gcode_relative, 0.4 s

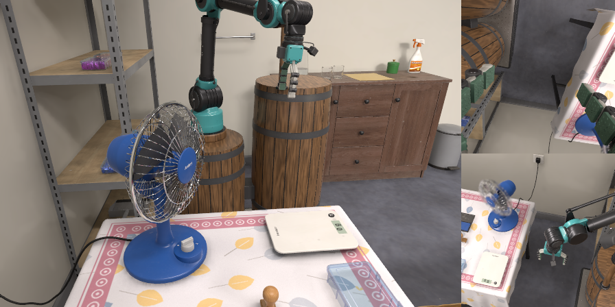R -64 438 311, 8 0 -100, 0 100 0, 114. Camera 225 1514 564, -8 -91 -40, -100 9 -1

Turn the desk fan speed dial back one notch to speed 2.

G91 G1 X43.9 Y71.2 Z-33.9 A0.0 B-10.6 C0.4 S51.7
